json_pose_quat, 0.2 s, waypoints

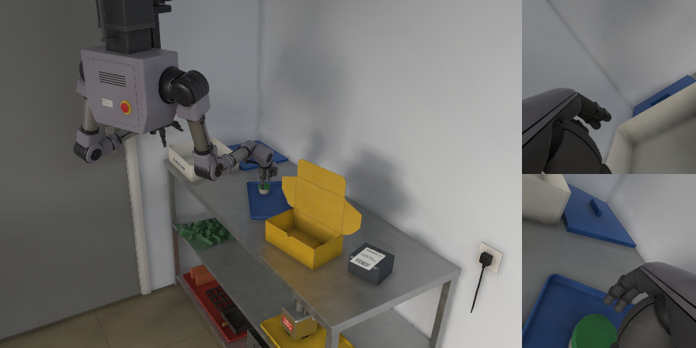R 562 -216 905, 5 3 -100, 96 29 5, 70, tips 15 4 124, 24 89 126, 5 89 125, -11 41 63, -27 38 58. L 518 301 1034, 49 -10 -87, -85 18 -50, 96, tips 15 12 123, 26 -105 124, 5 -106 125, -16 -106 122, -40 -102 103. Base. Camera -1144 -1204 1876, 78 46 -43, 52 -86 2
{"right": {"position": [0.562, -0.216, 0.905], "rotation": [0.011, 0.595, 0.803, 0.026], "gripper": 0.070, "thumb": [0.015, 0.004, 0.124], "index": [0.024, 0.089, 0.126], "middle": [0.005, 0.089, 0.125], "ring": [-0.011, 0.041, 0.063], "little": [-0.027, 0.038, 0.058]}, "left": {"position": [0.518, 0.301, 1.034], "rotation": [0.163, -0.609, 0.750, -0.201], "gripper": 0.096, "thumb": [0.015, 0.012, 0.123], "index": [0.026, -0.105, 0.124], "middle": [0.005, -0.106, 0.125], "ring": [-0.016, -0.106, 0.122], "little": [-0.040, -0.102, 0.103]}, "base": [0.000, 0.000, 0.000]}

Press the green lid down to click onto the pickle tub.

{"right": {"position": [0.581, -0.211, 0.921], "rotation": [0.049, 0.593, 0.801, 0.070], "gripper": 0.071, "index": [0.025, 0.088, 0.126], "ring": [-0.012, 0.041, 0.065], "little": [-0.027, 0.038, 0.059]}, "left": {"position": [0.519, 0.301, 1.034], "rotation": [0.163, -0.614, 0.746, -0.200]}}
